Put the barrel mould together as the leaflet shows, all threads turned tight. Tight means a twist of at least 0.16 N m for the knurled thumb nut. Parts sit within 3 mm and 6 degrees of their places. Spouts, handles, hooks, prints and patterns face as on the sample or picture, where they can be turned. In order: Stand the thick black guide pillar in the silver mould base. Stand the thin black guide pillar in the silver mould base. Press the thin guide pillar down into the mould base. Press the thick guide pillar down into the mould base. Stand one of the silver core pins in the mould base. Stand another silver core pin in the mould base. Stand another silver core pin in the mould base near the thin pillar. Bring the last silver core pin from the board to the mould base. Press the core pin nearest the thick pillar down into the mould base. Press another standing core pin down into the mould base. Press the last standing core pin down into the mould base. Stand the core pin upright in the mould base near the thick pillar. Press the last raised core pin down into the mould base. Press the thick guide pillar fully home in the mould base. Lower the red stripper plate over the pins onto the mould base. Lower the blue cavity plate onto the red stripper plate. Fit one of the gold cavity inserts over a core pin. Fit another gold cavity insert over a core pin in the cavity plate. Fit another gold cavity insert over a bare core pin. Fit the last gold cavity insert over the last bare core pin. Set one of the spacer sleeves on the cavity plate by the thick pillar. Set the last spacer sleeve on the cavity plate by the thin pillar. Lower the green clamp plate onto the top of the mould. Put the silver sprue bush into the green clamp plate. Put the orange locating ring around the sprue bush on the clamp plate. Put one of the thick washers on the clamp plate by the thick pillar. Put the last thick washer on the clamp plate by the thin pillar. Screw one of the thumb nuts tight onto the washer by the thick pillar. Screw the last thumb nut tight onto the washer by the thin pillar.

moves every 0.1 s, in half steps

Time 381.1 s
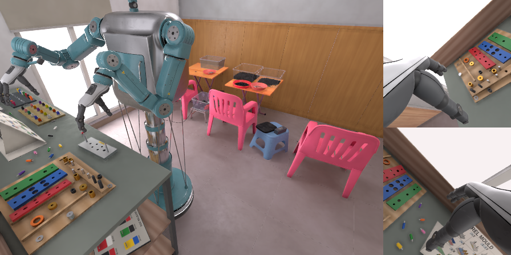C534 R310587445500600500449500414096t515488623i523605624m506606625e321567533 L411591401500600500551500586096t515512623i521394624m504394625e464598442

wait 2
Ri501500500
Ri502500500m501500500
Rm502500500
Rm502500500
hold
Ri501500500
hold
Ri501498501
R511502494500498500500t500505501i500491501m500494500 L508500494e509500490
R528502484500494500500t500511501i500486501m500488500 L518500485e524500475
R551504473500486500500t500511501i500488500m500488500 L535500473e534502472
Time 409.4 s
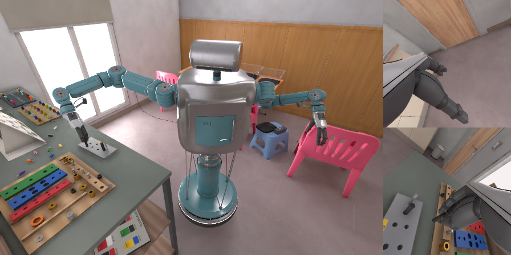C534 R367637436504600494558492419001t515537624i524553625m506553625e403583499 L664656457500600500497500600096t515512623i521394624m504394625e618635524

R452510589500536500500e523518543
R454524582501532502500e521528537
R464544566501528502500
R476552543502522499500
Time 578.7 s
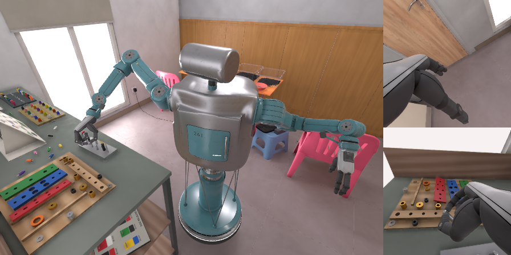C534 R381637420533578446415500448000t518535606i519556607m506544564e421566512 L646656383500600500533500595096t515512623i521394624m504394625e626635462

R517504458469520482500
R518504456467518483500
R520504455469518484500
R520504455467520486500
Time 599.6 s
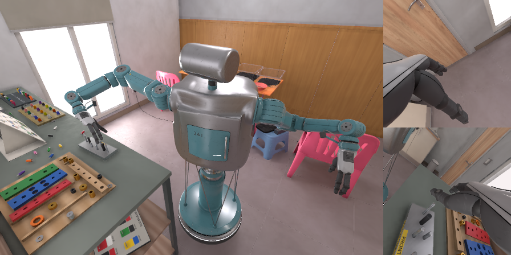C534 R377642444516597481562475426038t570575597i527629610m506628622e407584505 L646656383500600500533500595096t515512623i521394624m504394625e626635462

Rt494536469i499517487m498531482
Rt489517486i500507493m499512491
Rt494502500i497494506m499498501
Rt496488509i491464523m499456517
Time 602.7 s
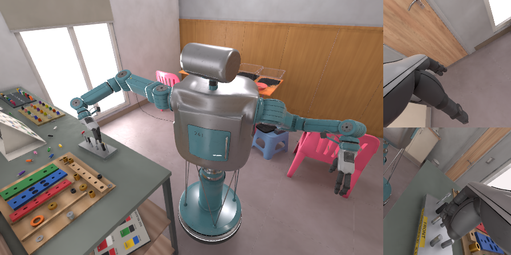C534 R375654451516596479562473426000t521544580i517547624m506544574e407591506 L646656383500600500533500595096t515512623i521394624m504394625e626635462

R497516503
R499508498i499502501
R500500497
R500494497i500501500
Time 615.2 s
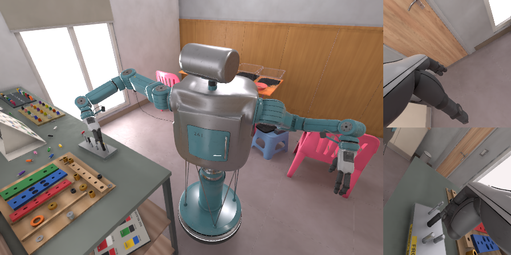C534 R381650443514597479551475418000t521544580i517549625m506544574e413591512 L646656383500600500533500595096t515512623i521394624m504394625e627635462

R498496501
R489492509
R478490521i500499500
R463496534
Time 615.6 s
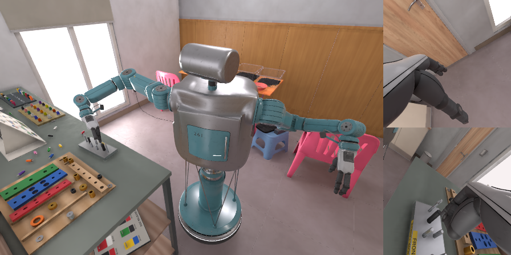C534 R379648445514597479552475418000t521544580i517550625m506544574e412590512 L646656383500600500533500595096t515512623i521394624m504394625e627635462

R451506544i500498499
R446514545i500499500
R451518541501500502500e481524480
R467522530e484522484
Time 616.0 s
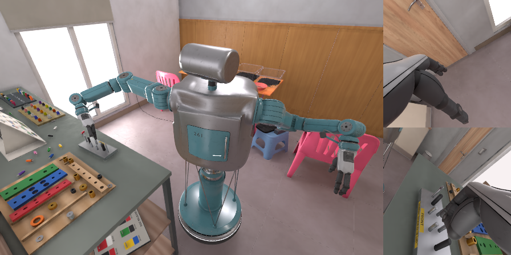C534 R368651454514597479552475418000t521544580i517548625m506544574e409594508 L646656383500600500533500595096t515512623i521394624m504394625e626635462

R481522518e492516491
R491518508e494506492
R497516503 L500502500
R498518501
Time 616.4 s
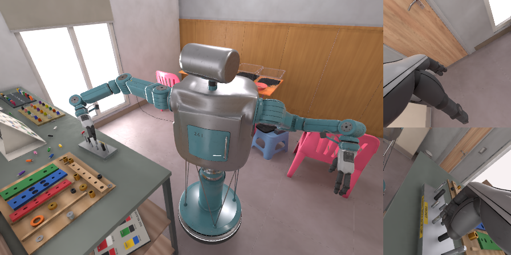C534 R366654456513597479552475418000t521544580i517548624m506544574e407596506 L646656383500600500533500595096t515512623i521394624m504394625e626635462

R497524503
R497526503
Ri500499500
hold
Ri500501500
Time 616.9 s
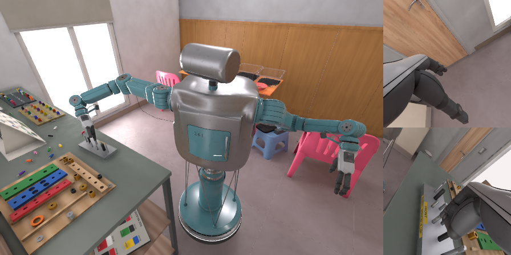C534 R366654456513597478552474418000t521544580i517547624m506544574e407596506 L646656383500600500533500595096t515512623i521394624m504394625e626635462

R498524504
R500520503
R500516503
R498510501i500501501
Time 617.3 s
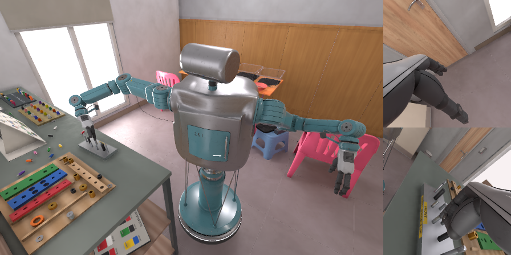C534 R366654456513597479552475418000t521544580i518546624m506544574e407596506 L646656383500600500532500595096t515512623i521394624m504394625e626635462

R500504500
R500502500i499503501
R500496500
R499480490505500503500i499503501
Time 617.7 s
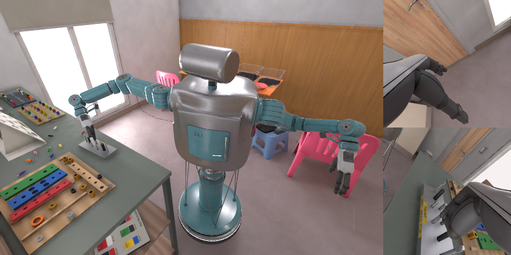C534 R366653456513597480552476418000t521544580i517548625m506544574e407595506 L646656383500600500533500595096t515512623i521394624m504394625e626635462

R498464476512500508500
R497454456522500513500i500499500
R495452441527500517500
R494466443523500515500
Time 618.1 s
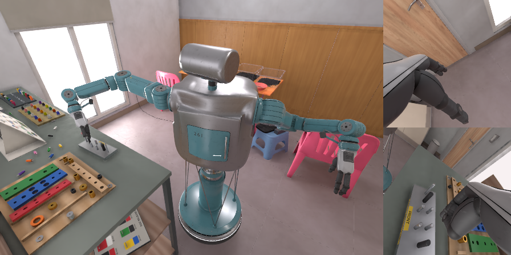C534 R365645448504600493553492416000t521544580i517548625m506544574e406590505 L646656383500600500532500595096t515512623i521394624m504394625e626635462

R495484457516500510500
R498496476
hold
hold
hold
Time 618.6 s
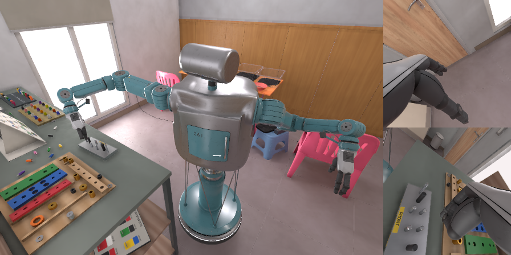C534 R364642442500600500554500416000t521544580i517548625m506544574e404589502 L646656383500600500533500595096t515512623i521394624m504394625e626635462

R513496503496498498500
R528494503491496495500
R545504504484492490500
R555516504481488487500
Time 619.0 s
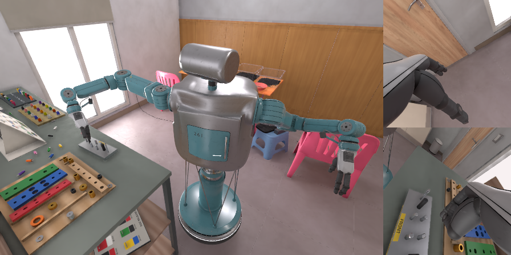C534 R368642443502600496555495417000t521544580i517548625m506544574e407590505 L646656383500600500533500595096t515512623i521394624m504394625e626635462

R557524502480488485500
R552526503480488485500
R537526503485492489500
R520524502492494494500
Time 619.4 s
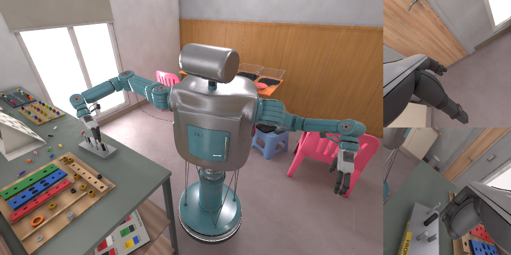C534 R380647443514597482561477424000t521544580i517548625m506544574e410592510 L646656383500600500533500595096t515512623i521394624m504394625e626635462

R508520501
R501516502
R497516503
R495520504
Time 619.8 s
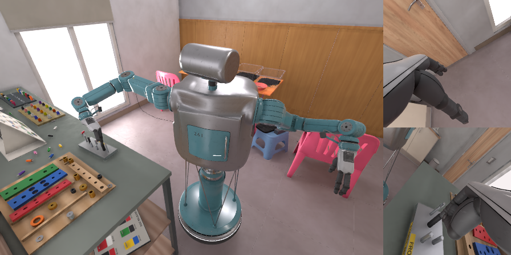C534 R381650443515597480562475425000t521544580i517548625m506544574e410593509 L646656383500600500533500595096t515512623i521394624m504394625e626635462

R495528504502500499500
R494534505
R495536507
hold
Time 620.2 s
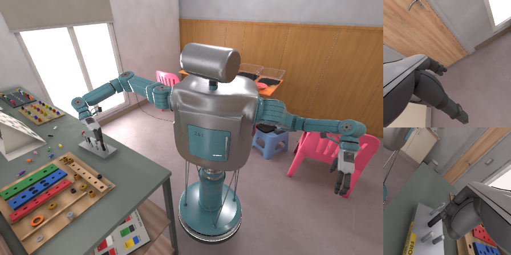C534 R381650443517596478561473426000t521544580i517549625m506544574e410594509 L646656383500600500533500595096t515512623i521394624m504394625e626635462

R497536503i500498499
Ri501497499
hold
R495542504i500498500
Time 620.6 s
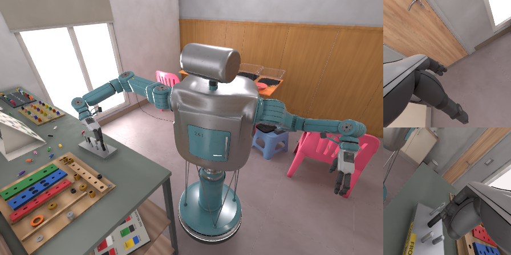C534 R381650443517596478561472426000t521544580i517550625m506544574e409594509 L646656383500600500532500595096t515512623i521394624m504394625e626635462

R495546504i500497499
R494504499500500500500i500496499
Ri500497499
Ri501497499
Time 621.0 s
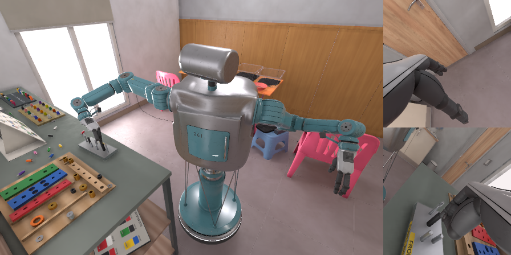C534 R381650443518596477561471426000t521544580i517547624m506544574e410594509 L646656383500600500532500595096t515512623i521394624m504394625e626635462

R501506502
Ri500498499
hold
R498506501504500502500
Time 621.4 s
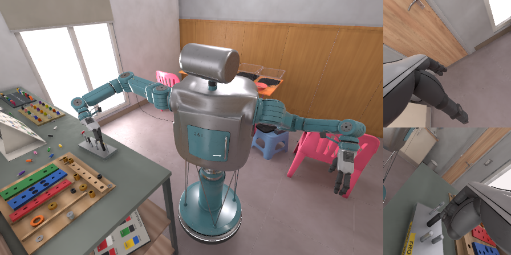C534 R381650443517596478561472426000t521544580i517547624m506544574e410594509 L646656383500600500533500595096t515512623i521394624m504394625e626635462

R500506500507500502500i500499500
R500506500507500502500i500499500
R500504500
R503502500
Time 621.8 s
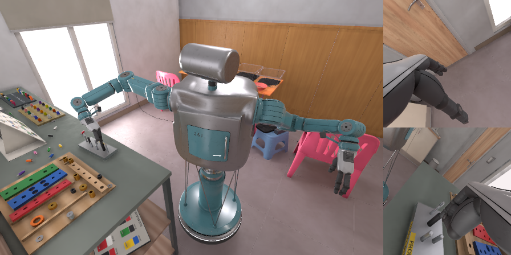C534 R381650443516597481561475425000t521544580i517546624m506544574e409593509 L646656383500600500533500595096t515512623i521394624m504394625e626635462

R501498502
R499488498505500503500i500501500
R494474492510500509500
R489466483516500513500i500502501
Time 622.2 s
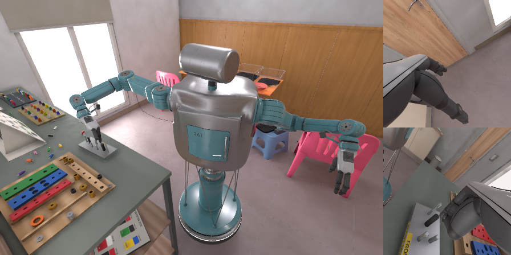C534 R380647443513598484562479424000t521544580i518545624m506544574e410592509 L646656383500600500533500595096t515512623i521394624m504394625e626635462

R482466478521500516500i500502501
R480476475521500516500
R479490478517500514500
R486500486512500511500
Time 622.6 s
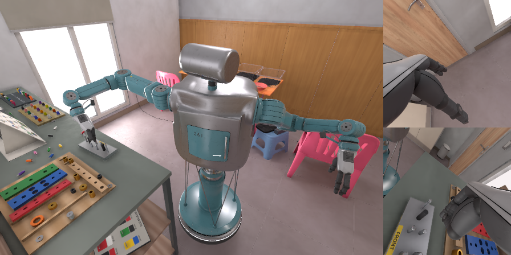C534 R376642438501600500563499423000t521544580i518547624m506544574e406589505 L646656383500600500532500595096t515512623i521394624m504394625e626635462

hold
hold
R503500500499500498500
R509502508492500494500
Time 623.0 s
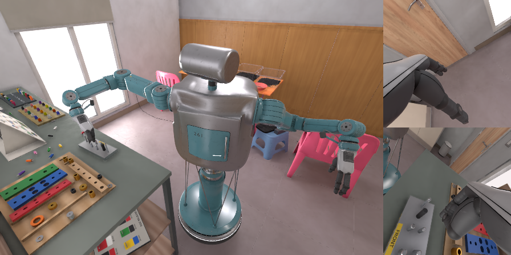C534 R375642438500600501563500423000t521544580i518547624m506544574e406588504 L646656383500600500533500595096t515512623i521394624m504394625e626635462

R518504516484498487500
R524514522479498484500
R523526525477500482500
R515532518480500485500
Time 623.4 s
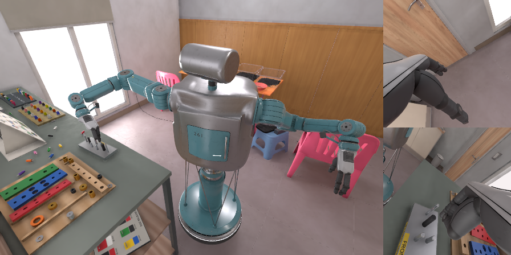C534 R380645442511599487563483424000t521544580i518547624m506544574e409590509 L646656383500600500533500595096t515512623i521394624m504394625e626635462

R509530511485500489500
R504524505492500494500
R500516503
R498514501
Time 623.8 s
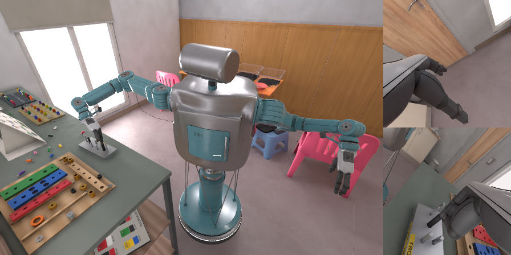C534 R381650443516597479562474426000t521544580i518547624m506544574e410593509 L646656383500600500533500595096t515512623i521394624m504394625e626635462

R497520503i499501500
R495528504
R495534504 L497500500
Ri500499500
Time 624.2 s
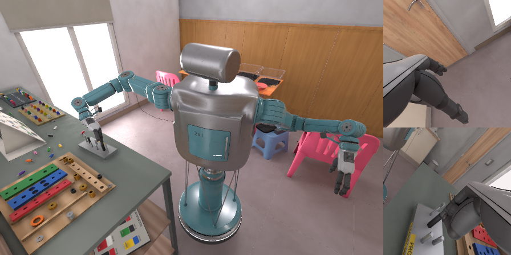C534 R382650443517596478562472426000t521544580i517550625m506544574e409593509 L646656383500600500533500595096t515512623i521394624m504394625e626635462

Ri501496499
R497534503
R497534503i500497499
Ri500497499
R497538503
R497542503
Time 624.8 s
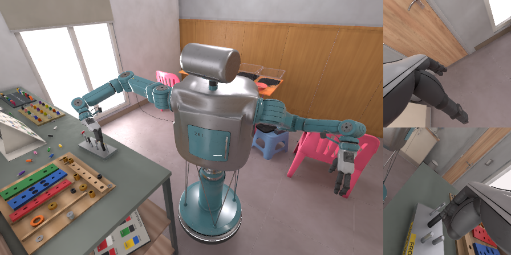C534 R381650443517596478561472426000t521544580i517549625m506544574e409593509 L646656383500600500532500595096t515512623i521394624m504394625e626635462

R494504499500500500500
hold
Ri500497499
hold
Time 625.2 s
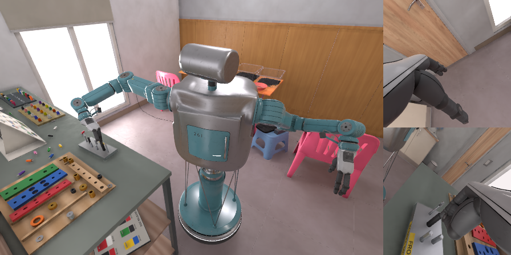C534 R381650443518596477561471426000t521544580i517547624m506544574e409594509 L646656383500600500532500595096t515512623i521394624m504394625e626635462

hold
R500506500
R501506502506500501500
R501506502508500504500
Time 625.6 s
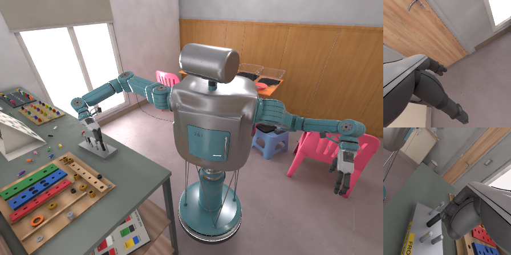C534 R381650443517596478561472426000t521544580i517547624m506544574e409593509 L646656383500600500533500595096t515512623i521394624m504394625e626635462

R501504502i500499500
R501504502504500502500i499500500
R501500502
R500496500
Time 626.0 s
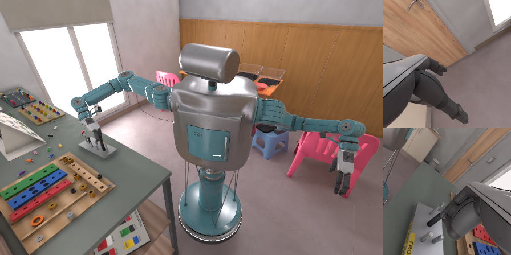C534 R381650443516597481562475425000t521544580i517547624m506544574e410593509 L646656383500600500533500595096t515512623i521394624m504394625e626635462

R497482497507500505500
R492470491513500510500i500501500
R486466483518500516500
R480470475523498518500
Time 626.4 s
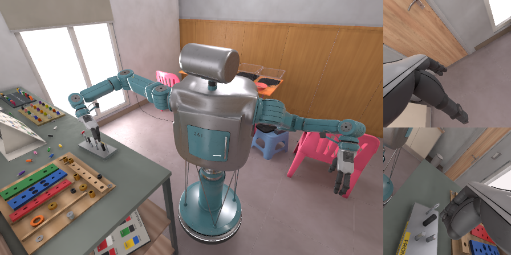C534 R379645442509599489563485424000t521544580i518546624m506544574e409590508 L646656383500600500533500595096t515512623i521394624m504394625e626635462

R480482475521498516500i500502501
R483494480516500513500i500502501
R490500488
hold
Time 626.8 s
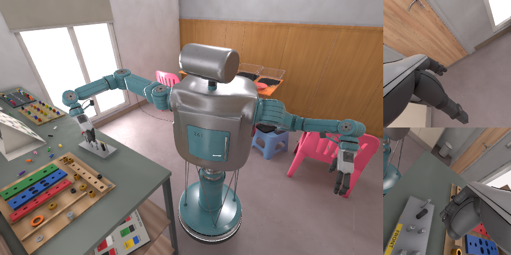C534 R375642438500600500564500423000t521544580i518547624m506544574e406588504 L646656383500600500533500595096t515512623i521394624m504394625e626635462

hold
hold
R498488494501510502500
R493478485501522502500
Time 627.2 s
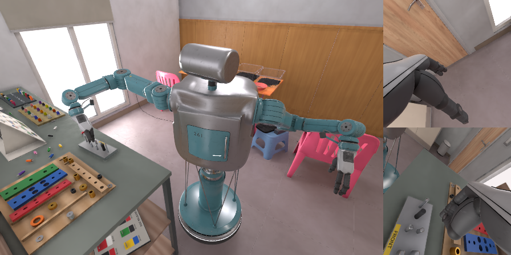C534 R375641437500600501560501420000t521544580i518548625m506544574e406588504 L646656383500600500533500595096t515512623i521394624m504394625e626635462

R491480476500528500500
R490490472499532498500
R488494471498534501500
R488496471498536501500
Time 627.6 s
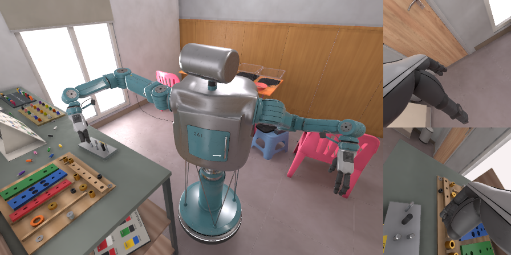C534 R373638431500600501539501408000t521544580i518548625m506544574e406587504 L646656383500600500533500595096t515512623i521394624m504394625e626635462

R490496472500536500500
R490498472500534500500
R488500471498534501500
R488502471498534501500
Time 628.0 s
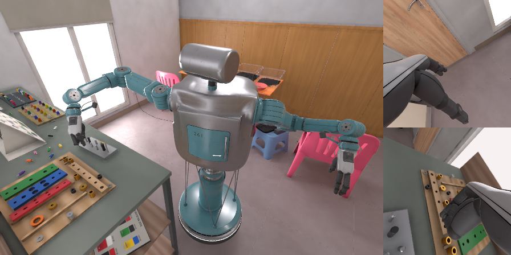C534 R370638425500600500514500401000t521544580i518548625m506544574e406585504 L646656383500600500533500595096t515512623i521394624m504394625e626635462

R488508473498532501500
R490512475500528500500
R494510484500518500500
hold
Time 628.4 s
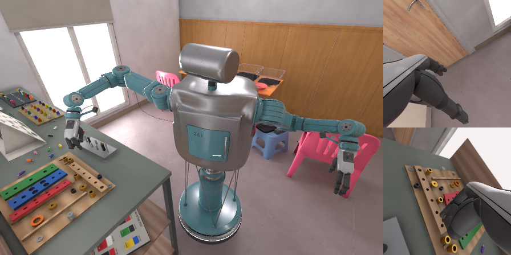C534 R369640420500600500498500400000t521544580i518548625m506544574e406583503 L646656383500600500533500595096t515512623i521394624m504394625e626635462

hold
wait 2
Rt500500508i499509502m500500504
Rt498492529i500528504m499505522
Rt495468543i502541503m498528544
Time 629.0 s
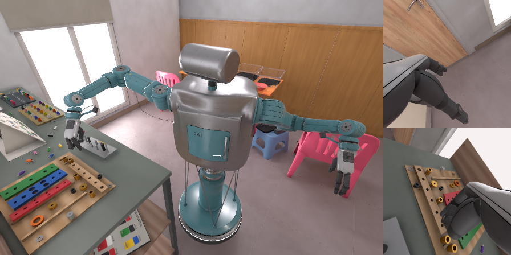C534 R369640420500600500498500400000t521544589i517554626m506544580e406583503 L646656383500600500533500595096t515512623i521394624m504394625e626635462

Rt495449535i503549499m499551545
Rt496453517i505534497m500553529
Rt498469501i505523495m503539509
Rt499486498i504511497m502520501
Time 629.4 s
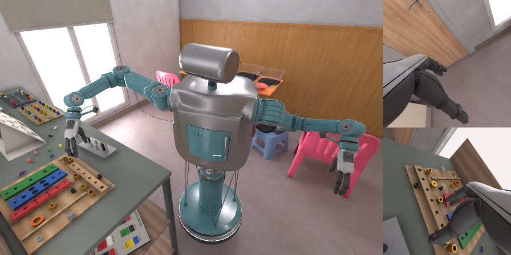C534 R369640420500600500498500400089t516494624i522598627m505597626e406583503 L646656383500600500533500595096t515512623i521394624m504394625e626635462

hold
hold
R495492488500512500500t500511501i500496500m500494499
R491486476503524500500t500517502i500488501m500488500
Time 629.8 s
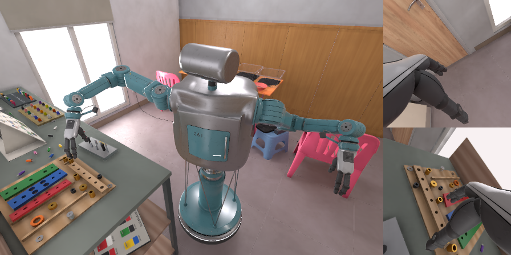C534 R368639420500600500494500400096t515490623i524604625m506605626e406583503 L646656383500600500533500595096t515512623i521394624m504394625e626635462

R487490469503532500500i500488501
R486500465503536500500t500511500i500488500m500488500
R486504465503538500500t500504500i500496500m500490500
R487506466502538499500t500503500i500496500m500495500
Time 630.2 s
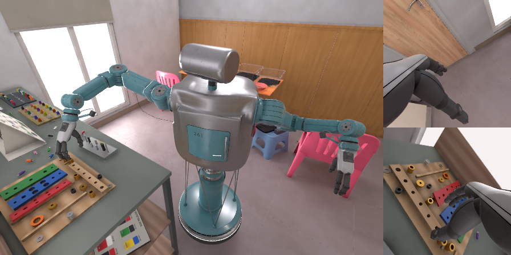C534 R365639413500600503470503405068t515506625i523589626m506590625e403580498 L646656383500600500533500595096t515512623i521394624m504394625e626635462

R486504467502538499500t500502500i500501500m500500499
R486506467502538499500t500506500i500498500m500500499
R487506469503538497500t500500499i500499500m500498500
R487506469503538497500t500500499i501500500m500498501
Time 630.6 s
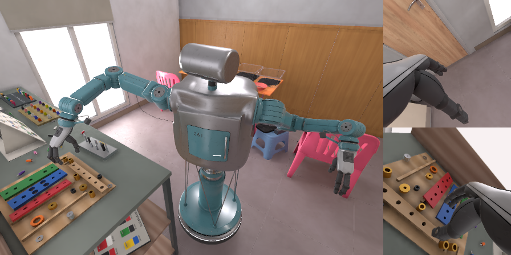C534 R363640407502600504448505415064t515509625i523589626m506589625e399582492 L646656383500600500533500595096t515512623i521394624m504394625e626635462

R487506469502538499500t500498500i500498500m500498501
R488506471502538499500t500499500
R488506471502538499500
R488506471502538499500
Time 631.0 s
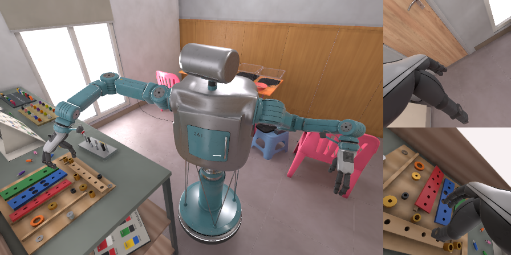C534 R360641400505600505426507433064t515508624i524587626m506586626e395587484 L646656383500600500533500595096t515512623i521394624m504394625e626635462

R488508471502538499500
R488508471502536499500
R487506472500536497500
R490506472500538497500
